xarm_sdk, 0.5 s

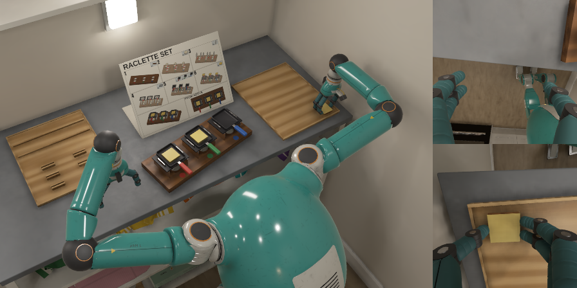R 327 -622 25, 1 1 -100, 12 99 1, 44, tips 0 -32 146, 12 30 146, -12 30 147. L 391 311 167, -2 -1 -100, -8 -100 1, 115, tips 0 67 145, 12 -66 146, -12 -65 146. Base. Camera -436 662 1431, 48 -43 -76, -63 -77 4
right.set_servo_cartesian([327.5, -622.1, 24.6, 179.7, 0.3, 173.0])
right.set_gripper_position(300)
right.move_thumb(0.0, -32.0, 145.6)
right.move_index(11.5, 29.6, 146.4)
right.move_middle(-11.5, 29.6, 146.6)
left.set_servo_cartesian([390.8, 310.8, 167.3, 179.2, 0.9, -4.7])
left.set_gripper_position(778)
left.move_thumb(0.0, 67.0, 145.4)
left.move_index(11.5, -65.8, 146.4)
left.move_middle(-11.5, -65.5, 146.5)
base.move(0.0, 0.0, 0.0)

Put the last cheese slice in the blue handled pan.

right.set_servo_cartesian([326.6, -622.0, 35.3, 179.3, 0.2, 173.1])
right.set_gripper_position(183)
right.move_thumb(0.0, -22.1, 143.2)
right.move_index(11.5, 22.5, 145.3)
right.move_middle(-11.5, 22.5, 145.4)
left.set_servo_cartesian([390.9, 310.6, 167.4, 179.2, 0.9, -4.7])
left.set_gripper_position(779)
left.move_thumb(0.0, 66.7, 145.4)
left.move_index(11.5, -66.0, 146.4)
left.move_middle(-11.5, -65.4, 146.5)
base.move(0.0, -0.1, 0.0)
